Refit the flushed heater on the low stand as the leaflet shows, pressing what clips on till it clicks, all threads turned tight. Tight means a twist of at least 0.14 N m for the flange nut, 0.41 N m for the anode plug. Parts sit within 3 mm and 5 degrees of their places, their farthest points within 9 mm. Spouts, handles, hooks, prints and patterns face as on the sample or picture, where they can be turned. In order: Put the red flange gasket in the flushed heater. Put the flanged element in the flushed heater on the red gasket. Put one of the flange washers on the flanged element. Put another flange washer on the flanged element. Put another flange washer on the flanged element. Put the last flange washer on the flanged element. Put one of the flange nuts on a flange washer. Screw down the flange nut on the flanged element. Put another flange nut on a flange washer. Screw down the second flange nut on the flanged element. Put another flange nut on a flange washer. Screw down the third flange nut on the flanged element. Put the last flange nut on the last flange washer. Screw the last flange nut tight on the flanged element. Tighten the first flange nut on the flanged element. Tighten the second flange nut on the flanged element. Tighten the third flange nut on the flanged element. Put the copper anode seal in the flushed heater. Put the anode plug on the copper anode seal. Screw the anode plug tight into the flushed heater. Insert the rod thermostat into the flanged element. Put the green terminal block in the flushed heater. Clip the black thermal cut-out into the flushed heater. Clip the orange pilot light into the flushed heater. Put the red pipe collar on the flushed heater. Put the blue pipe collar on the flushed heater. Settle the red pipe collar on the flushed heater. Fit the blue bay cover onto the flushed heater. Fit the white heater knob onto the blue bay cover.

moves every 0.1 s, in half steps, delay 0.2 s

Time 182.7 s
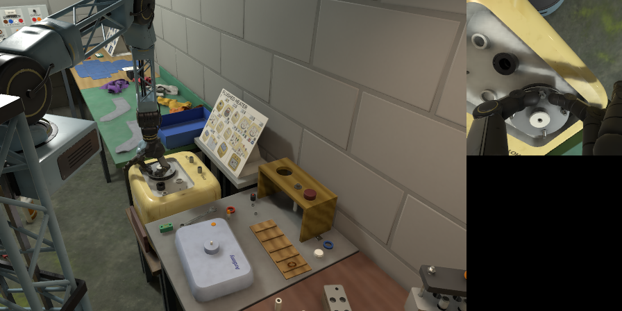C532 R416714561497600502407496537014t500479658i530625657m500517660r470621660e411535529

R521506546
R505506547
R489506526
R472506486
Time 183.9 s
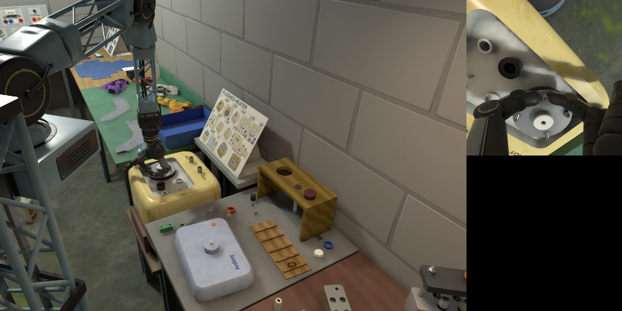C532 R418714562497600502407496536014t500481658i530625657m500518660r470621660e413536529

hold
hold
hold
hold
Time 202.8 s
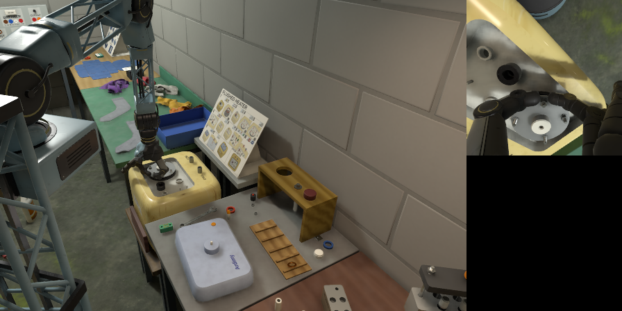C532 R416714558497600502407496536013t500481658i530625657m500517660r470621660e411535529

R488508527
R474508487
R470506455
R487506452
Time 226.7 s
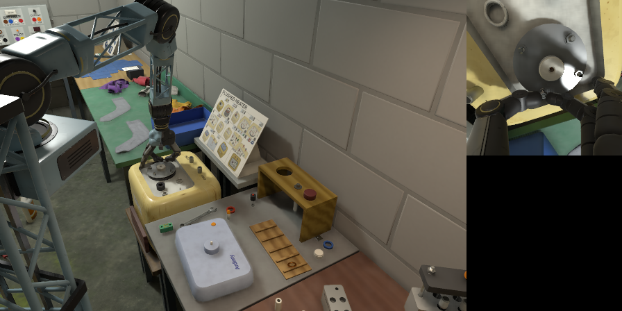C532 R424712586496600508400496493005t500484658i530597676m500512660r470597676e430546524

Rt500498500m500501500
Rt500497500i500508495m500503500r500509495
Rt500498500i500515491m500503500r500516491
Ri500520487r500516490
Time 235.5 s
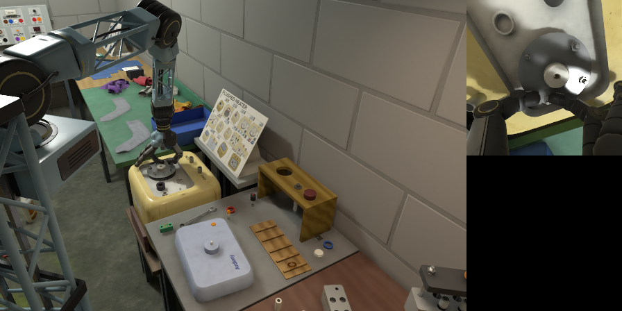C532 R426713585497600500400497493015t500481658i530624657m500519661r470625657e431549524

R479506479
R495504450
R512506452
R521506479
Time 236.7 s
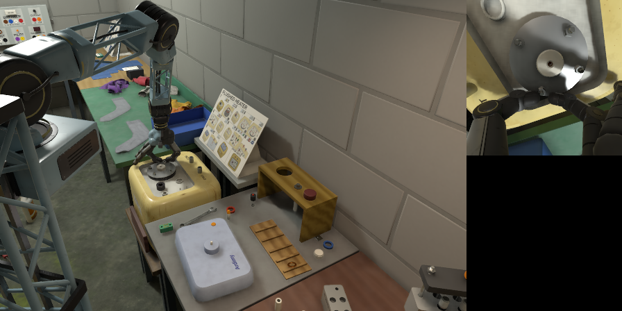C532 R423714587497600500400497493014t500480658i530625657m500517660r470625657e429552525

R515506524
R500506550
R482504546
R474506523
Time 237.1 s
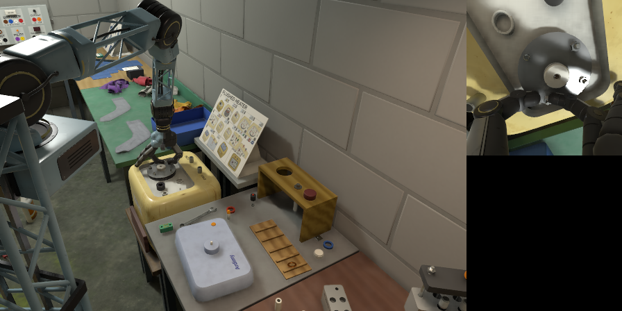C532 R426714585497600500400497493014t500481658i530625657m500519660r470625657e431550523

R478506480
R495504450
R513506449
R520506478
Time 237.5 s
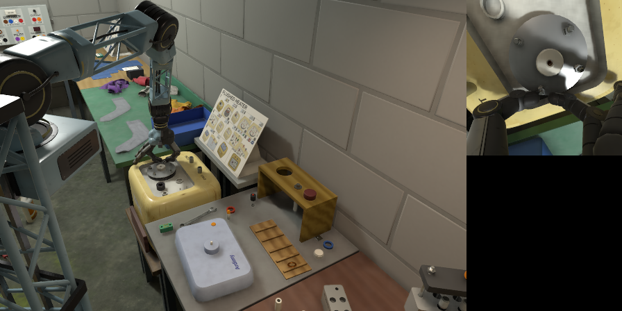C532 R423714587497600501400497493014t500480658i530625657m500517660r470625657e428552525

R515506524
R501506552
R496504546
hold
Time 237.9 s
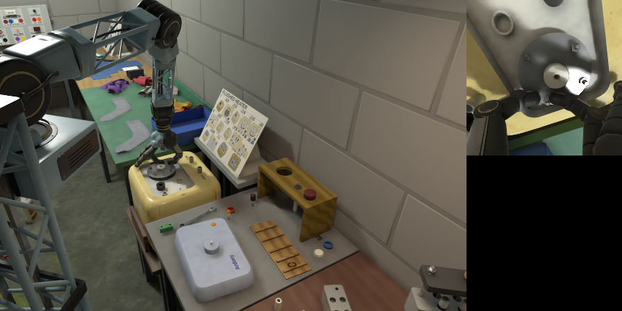C532 R426714585497600500400497493015t500481657i530625657m500519661r470625657e431550524

hold
hold
hold
hold
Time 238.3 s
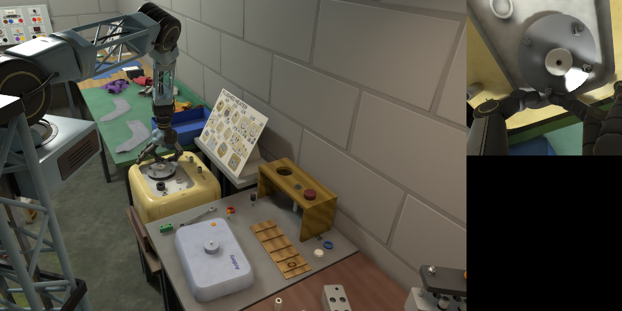C532 R426714589497600500400497494012t500481657i530625657m500517660r470625657e430553524

hold
hold
hold
hold
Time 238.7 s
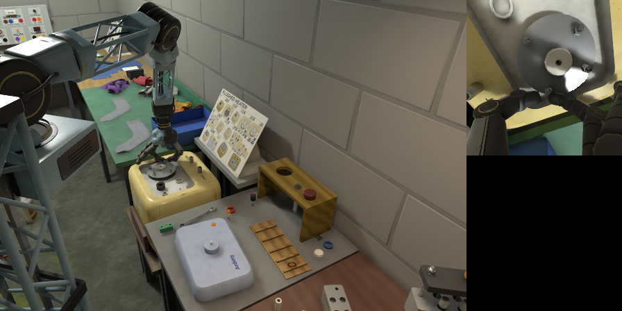C532 R426714589497600500400497493012t500481657i530625657m500517660r470625657e430553524

hold
hold
hold
hold
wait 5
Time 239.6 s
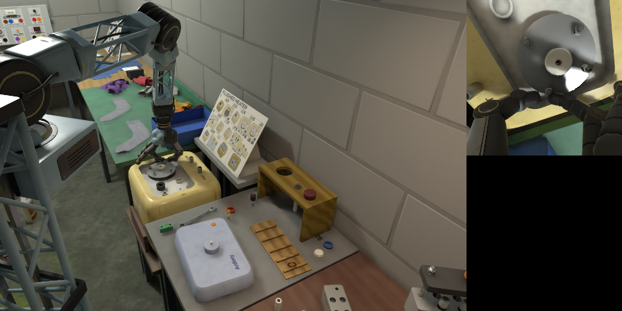C532 R426714590497600500400497493012t500481657i530625657m500517660r470625657e430553524

hold
hold
hold
hold
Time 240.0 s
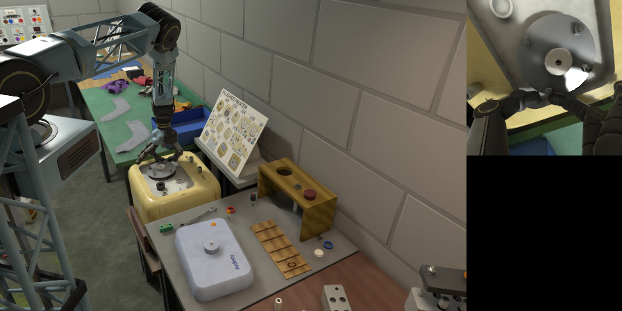C532 R426714590497600500400497493012t500481657i530625657m500517660r470625657e430553524

hold
hold
hold
hold
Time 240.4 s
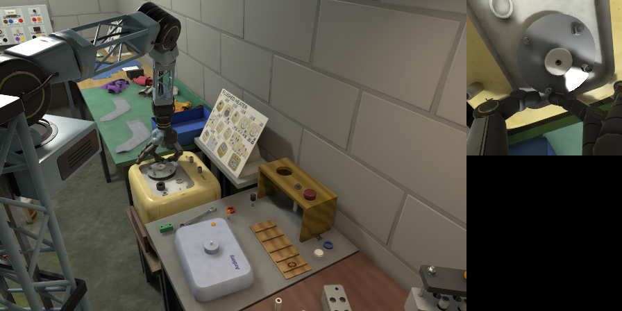C532 R426714590497600500400497493012t500481657i530625657m500517660r470625657e430553524

hold
hold
R482504505
R471506502
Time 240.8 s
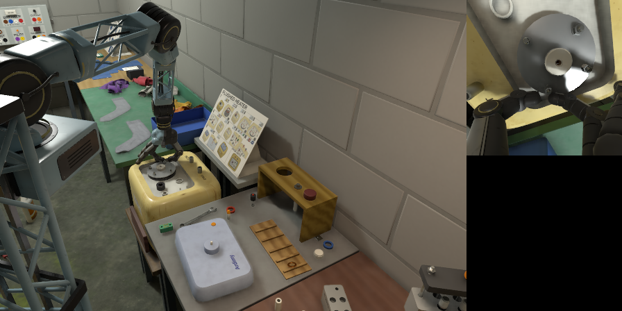C532 R426714590497600500400497493012t500481657i530625657m500517660r470625657e430553524

R476506477
R496504452
R513504449
R520506478
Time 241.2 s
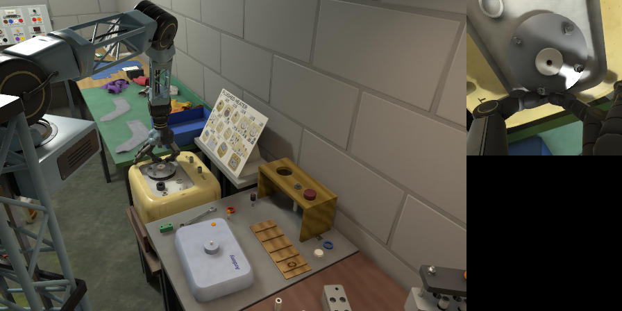C532 R423714588497600501400497493014t500479658i530625657m500517660r470625657e428552525

R515506524
R500506550e577542462
R482506546e563538470
R475506521e555516472
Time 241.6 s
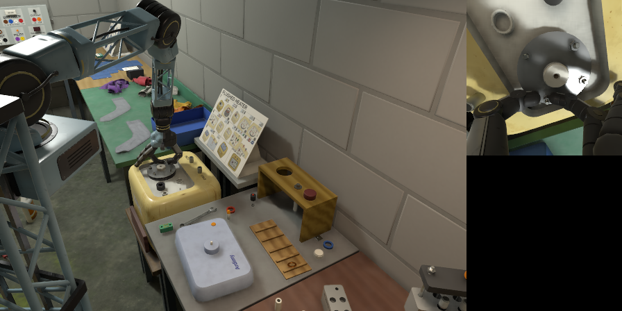C532 R425714586497600501400497493015t500481658i530625657m500519661r470625657e430550524

R478504480
R494502451
R511506450
R521506479
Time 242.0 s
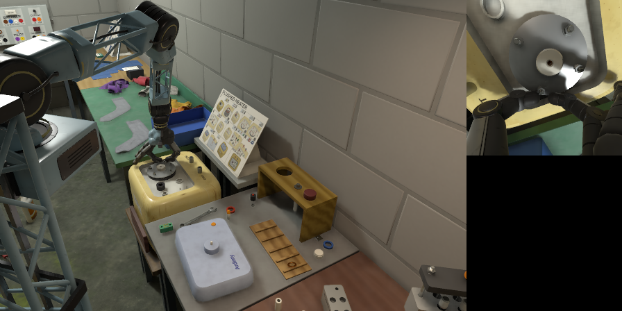C532 R423713588497600501400497493014t500479658i530625657m500517660r470625657e429552525

R515506524
R502506549
R496506543
hold
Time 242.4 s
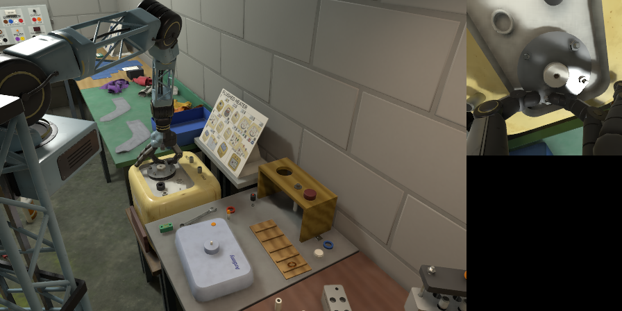C532 R425714585497600500400497493014t500481658i530625657m500518660r470625657e431550523

R497506504
hold
hold
hold
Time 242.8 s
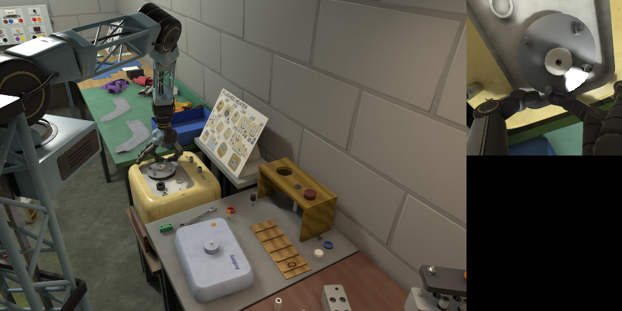C532 R426714590497600500400497494012t500481658i530625657m500517660r470625657e431553524

hold
hold
hold
hold
hold
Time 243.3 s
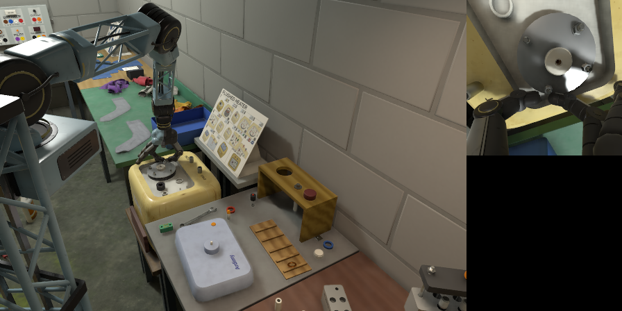C532 R426714590497600500400497493012t500481658i530625657m500516660r470625657e430553524

R483504502
R470504500
R476504477
R496506452
R517508447
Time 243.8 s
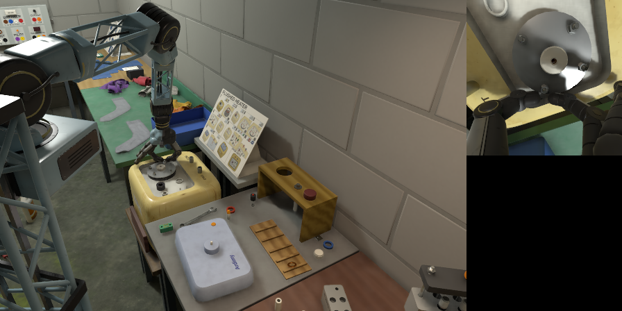C532 R423714590497600500400497493012t500481658i530625657m500516660r470625657e429553525

R522506474
R515506524
R503506551498500501500
R496504543
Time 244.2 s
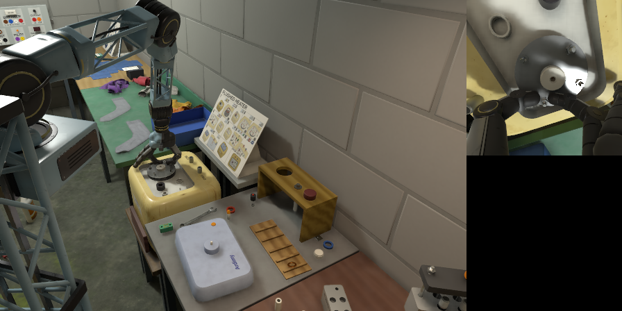C532 R425714583497600501400497493012t500481658i530625657m500516660r470625657e430549524

R500506521
hold
R498504501
hold
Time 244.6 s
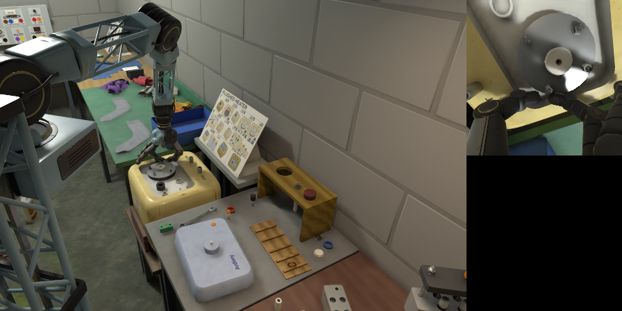C532 R426714590496600500400496493013t500481658i530625657m500517660r470625657e431553524

hold
hold
R499504503
hold
hold
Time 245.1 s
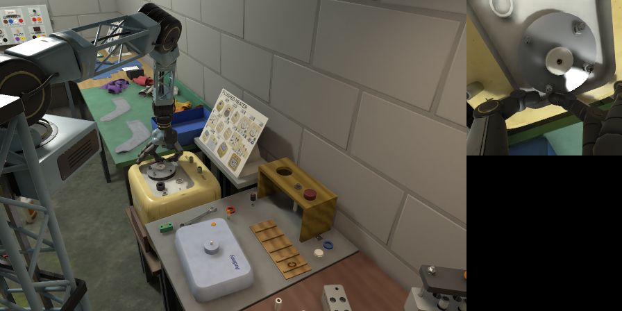C532 R426714590496600500400496493012t500481658i530625657m500517660r470625657e431553524

hold
R480504502
R468504499
R475504475
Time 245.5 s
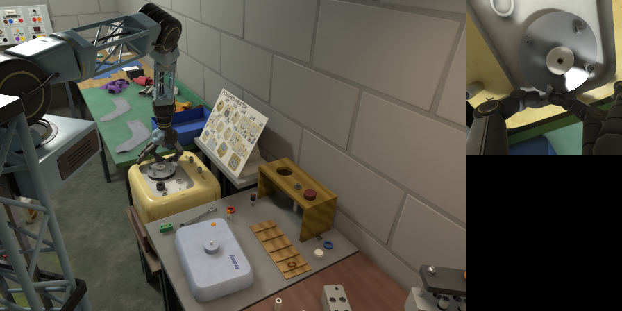C532 R426714590496600500400497493012t500481658i530624657m500517660r470625657e431554524

R495504450
R517506447
R523506471
R514506522
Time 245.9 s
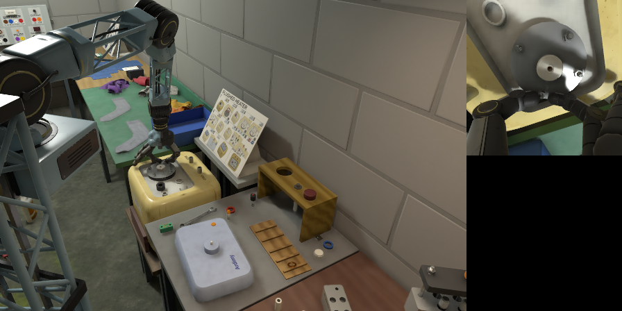C532 R423714584497600501400497493013t500480658i530625657m500516660r470625657e429550525

R501506552e574542464
R498504547e571534463
R501506522
hold
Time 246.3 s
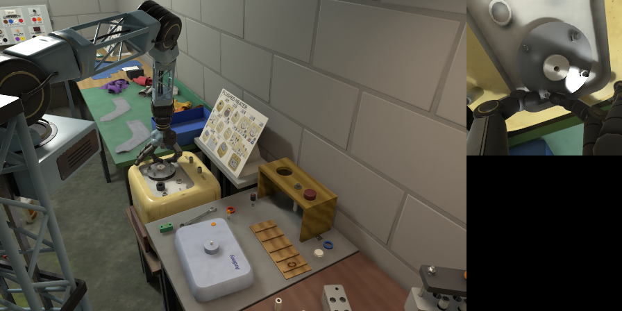C532 R425713589496600501400496493014t500481658i530625657m500518660r470625657e431552524

R498502501
hold
hold
hold
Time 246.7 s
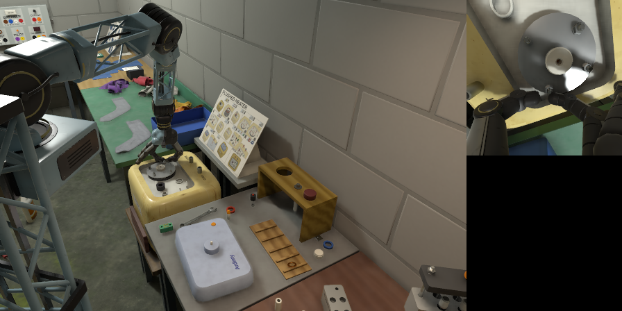C532 R426714589496600500400497493012t500481658i530625657m500517660r470625657e431553524

R496488502m500501500
R499472498
R518460479
R541460450
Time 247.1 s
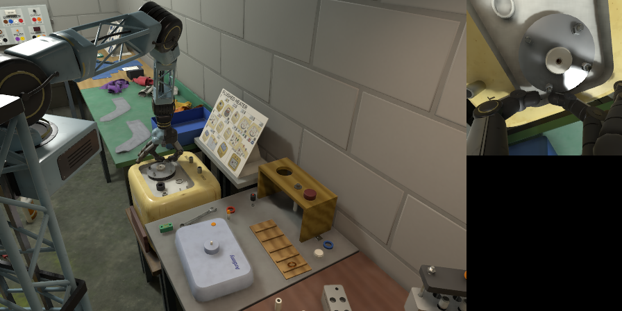C532 R426711590496600501400497493013t500481658i530625657m500517660r470625657e431552524

R563468424
R577480407
R584492399
R585496401
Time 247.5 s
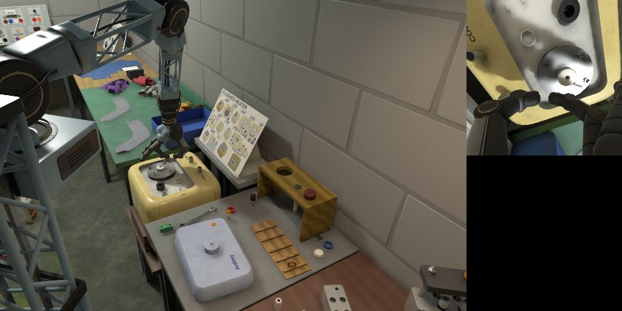C532 R436703578497600501400497493013t500481658i530625657m500517660r470625657e437540519

R584500399
R582500400497504499500
R582500400494518497500e622502390
R578500402490536494500e610506396
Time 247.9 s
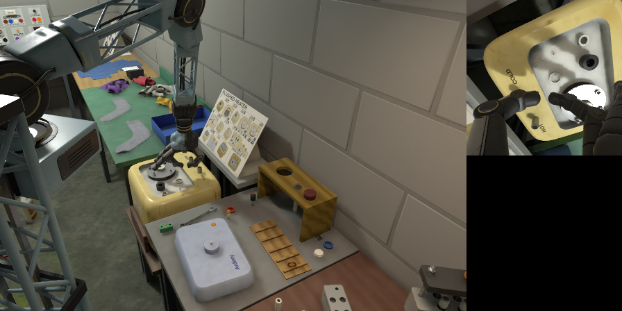C532 R455702557496600501400496493013t500481658i530625657m500517660r470625657e450530508

R579502404487554493500e596508406
R580502405484564493500e590514411
R581500407483570494500e596524408
R580502405481572494500e604532399
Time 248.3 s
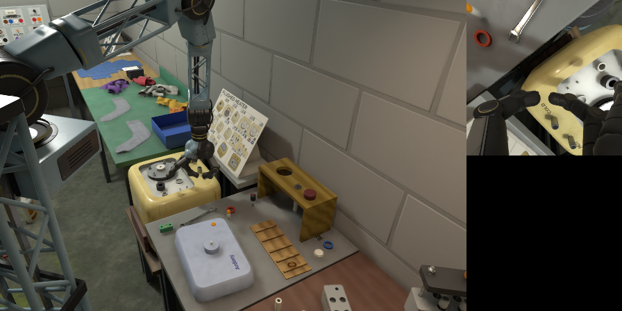C532 R473701536499600496403500523013t500481658i530625657m500517660r470625657e457524499

R580502405482570496500e609542392
R582500405482570501500e612548384
R583500406483570502500e612556376
R583502406484570504500e610566373
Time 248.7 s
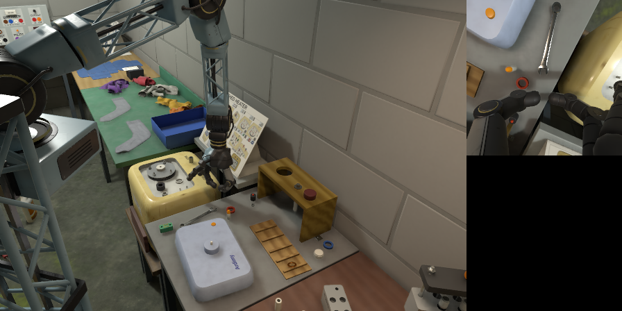C532 R491700515497599485427508568013t500481658i530625657m500517660r470625657e465522491

R582506409485568506500e606580373
R578508414485566506500e598588375
R567516427488552507500e584594387
R551522444491536505500
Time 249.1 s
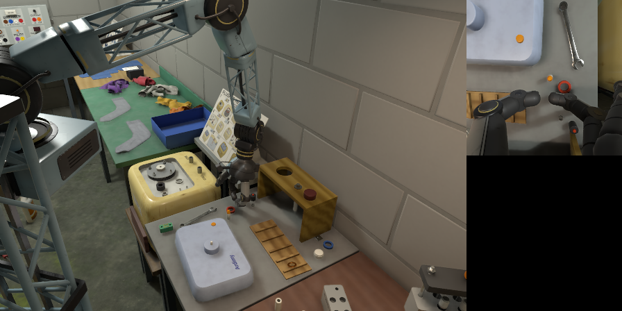C532 R509700495483596480469514594013t500481658i530625657m500517660r470625657e477525475

R528528468496518502500
R512530489
R500522500
R500510504
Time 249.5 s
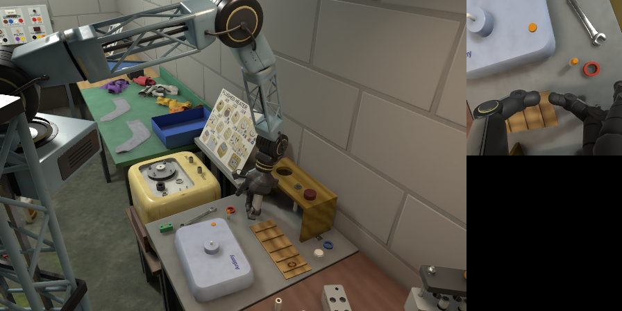C532 R518704484475595480491518598013t500481658i530625657m500517660r470625657e486531463

hold
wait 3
R497502506
R495500507
hold
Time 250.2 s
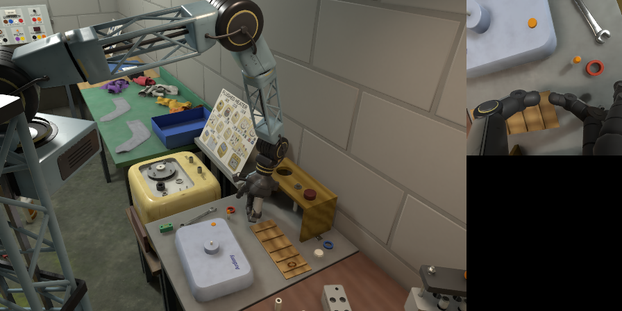C532 R519706483475595480491518598013t500481658i530625657m500517660r470625657e487533463

hold
hold
R497508504
R497514504
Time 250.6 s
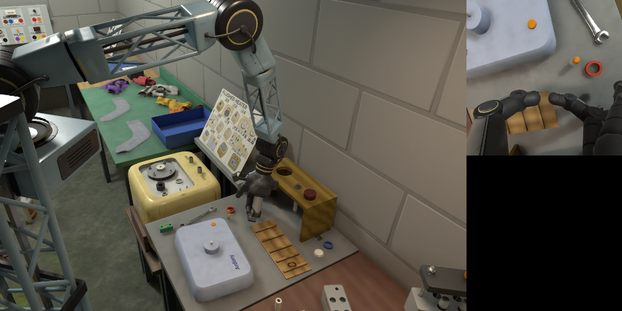C532 R519705484475595480491518598013t500481658i530625657m500517660r470625657e486533463

R497522504
R496524505
R496522505
R497518504499500498500
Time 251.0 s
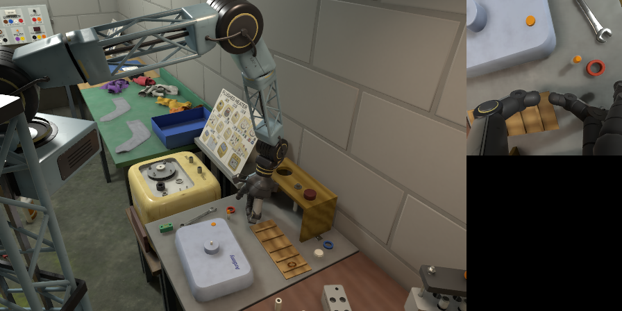C532 R519708484475595480491518598013t500481658i530625657m500517660r470625657e487535463

R497514504
R496512505
R495508503
R492506498
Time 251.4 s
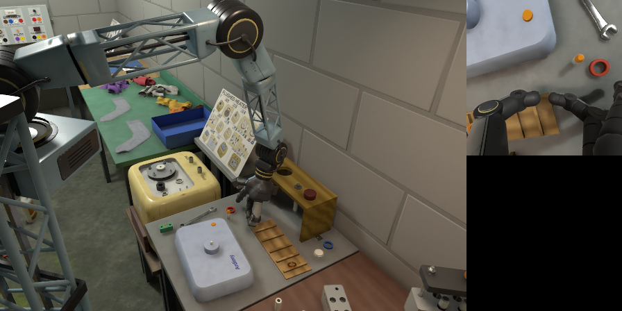C532 R519711484475595480491518598013t500481658i530625657m500517660r470625656e487538464

R486504492
R481504486r500499502
R476504481
R475504480r500497503
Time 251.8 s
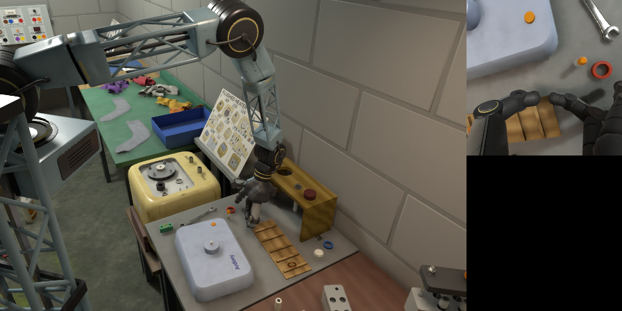C532 R517711482476595481491518598013t500481658i530625657m500517660r470626656e487537464

R473504480
R476504481r500497503
R481504486r500497503
R485504490
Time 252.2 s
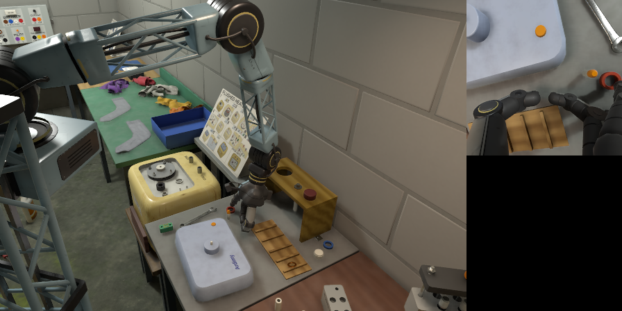C532 R512711477476595481491517598013t500481658i530625657m500517660r470625657e487535463

R491506496
hold
hold
hold
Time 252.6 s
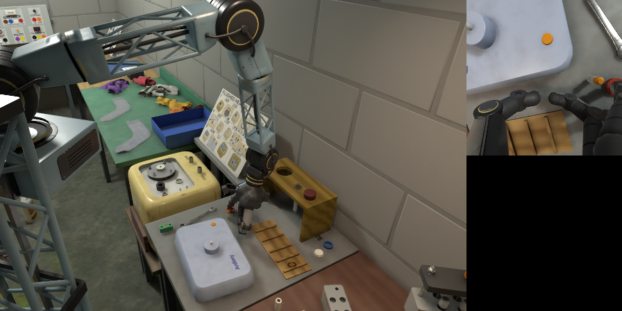C532 R510711475476595481491517598013t500481658i530625657m500517660r470624658e487533462

R495490503r500498501
R496476505497496499500
R499468514503480496500r500501499
R500470525508462493500r500503498
R499480539513448491500
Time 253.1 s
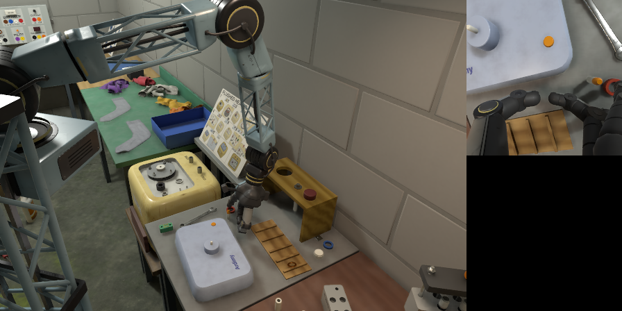C532 R510708474476595481490518598013t500481658i530625657m500517660r470622659e486531462

R501490552517440489500
R502498558518436490500
R503504560519436494500
R502508558520436498500r500501499
